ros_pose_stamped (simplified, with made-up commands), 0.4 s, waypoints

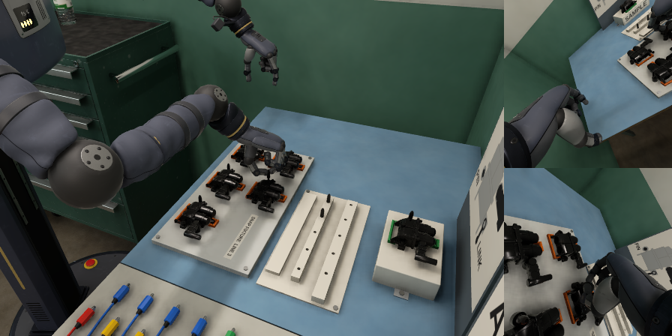R 574 -57 35, 13 -22 -97, 97 23 8, 0, tips 18 36 107, 19 53 108, 7 46 62, -10 44 56, -22 42 51. L 567 298 122, 1 0 -100, -91 42 -1, 45, tips 15 -6 124, 15 -87 125, 6 -44 74, -10 -40 66, -22 -39 60. Base. Camera 533 -740 552, 0 81 -59, 100 -1 -2
right_pose: {position: {x: 0.5740, y: -0.0573, z: 0.0349}, orientation: {x: 0.619, y: 0.775, z: -0.046, w: 0.120}}
right_gripper: {position: 0.0000}
right_thumb: {thumb_x: 0.0179, thumb_y: 0.0362, thumb_z: 0.1068}
right_index: {index_x: 0.0188, index_y: 0.0534, index_z: 0.1082}
right_middle: {middle_x: 0.0067, middle_y: 0.0456, middle_z: 0.0622}
right_ring: {ring_x: -0.0100, ring_y: 0.0435, ring_z: 0.0559}
right_little: {little_x: -0.0219, little_y: 0.0417, little_z: 0.0506}
left_pose: {position: {x: 0.5666, y: 0.2977, z: 0.1218}, orientation: {x: -0.539, y: 0.842, z: -0.003, w: 0.002}}
left_gripper: {position: 0.0446}
left_thumb: {thumb_x: 0.0151, thumb_y: -0.0059, thumb_z: 0.1244}
left_index: {index_x: 0.0149, index_y: -0.0873, index_z: 0.1254}
left_middle: {middle_x: 0.0062, middle_y: -0.0437, middle_z: 0.0740}
left_ring: {ring_x: -0.0098, ring_y: -0.0404, ring_z: 0.0657}
left_little: {little_x: -0.0217, little_y: -0.0392, little_z: 0.0597}
base: {forward: 0.0000, left: 0.0000, turn_left: 0.000}

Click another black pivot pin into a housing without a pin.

right_pose: {position: {x: 0.5740, y: -0.0568, z: 0.0303}, orientation: {x: 0.619, y: 0.775, z: -0.046, w: 0.119}}
right_thumb: {thumb_x: 0.0196, thumb_y: 0.0483, thumb_z: 0.1006}
right_index: {index_x: 0.0220, index_y: 0.0415, index_z: 0.0996}
right_middle: {middle_x: 0.0067, middle_y: 0.0456, middle_z: 0.0623}
right_ring: {ring_x: -0.0104, ring_y: 0.0444, ring_z: 0.0551}
right_little: {little_x: -0.0222, little_y: 0.0416, little_z: 0.0508}
left_gripper: {position: 0.0445}
left_thumb: {thumb_x: 0.0151, thumb_y: -0.0060, thumb_z: 0.1244}
left_index: {index_x: 0.0150, index_y: -0.0874, index_z: 0.1257}
left_middle: {middle_x: 0.0063, middle_y: -0.0439, middle_z: 0.0737}
left_ring: {ring_x: -0.0099, ring_y: -0.0406, ring_z: 0.0653}
left_little: {little_x: -0.0215, little_y: -0.0392, little_z: 0.0598}
